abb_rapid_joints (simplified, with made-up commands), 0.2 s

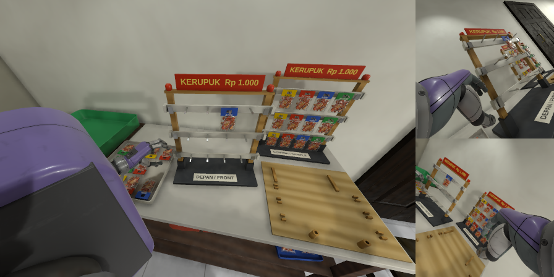R joints 94 54 -41 77 111 -67 -46, 615 -242 1043, 23 36 -91, 48 77 42, 30, tips 15 24 124, 21 69 125, 3 69 125, -12 70 121. L joints -63 62 41 111 70 43 5, 347 474 862, 75 -8 -65, -66 -7 -75, 56, tips 15 -11 124, 24 -82 125, 6 -82 125, -10 -40 66. Torso joints 383. Base. Head 42 38. Camera 165 58 1274, 59 53 -62, 67 -74 0
T_ROB_R: MoveAbsJ [93.9,53.7,-41.0,77.4,110.9,-66.6,-46.1], v10, fine, tool0;
T_ROB_R: g_MoveTo 30.1;
T_ROB_R: Set_thumb [14.7,24.3,124.0];
T_ROB_R: Set_index [21.0,69.2,125.1];
T_ROB_R: Set_middle [3.5,69.5,125.3];
T_ROB_R: Set_ring [-12.3,69.8,121.4];
T_ROB_L: MoveAbsJ [-62.9,61.9,41.3,111.2,69.6,43.1,4.7], v10, fine, tool0;
T_ROB_L: g_MoveTo 55.9;
T_ROB_L: Set_thumb [14.9,-11.4,124.3];
T_ROB_L: Set_index [23.9,-82.4,125.3];
T_ROB_L: Set_middle [6.1,-82.2,125.0];
T_ROB_L: Set_ring [-10.1,-40.2,65.8];
Set_torso [382.6];
Set_base [0.0,0.0,0.0];
Set_head [42.0,38.0];

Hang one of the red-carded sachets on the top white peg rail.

T_ROB_R: MoveAbsJ [94.1,53.7,-41.0,77.4,110.9,-66.7,-45.9], v10, fine, tool0;
T_ROB_R: Set_thumb [14.6,23.5,124.0];
T_ROB_R: Set_index [21.0,69.9,125.6];
T_ROB_R: Set_middle [3.5,69.6,125.3];
T_ROB_R: Set_ring [-12.8,69.7,122.0];
T_ROB_L: MoveAbsJ [-67.7,66.5,51.0,99.8,46.2,38.0,22.7], v300, fine, tool0;
T_ROB_L: g_MoveTo 56.0;
T_ROB_L: Set_thumb [15.1,-12.1,124.3];
T_ROB_L: Set_index [23.8,-82.5,125.3];
T_ROB_L: Set_middle [6.1,-81.9,125.0];
T_ROB_L: Set_ring [-10.1,-39.8,65.4];
Set_torso [381.6];
Set_base [-0.1,0.2,0.0];
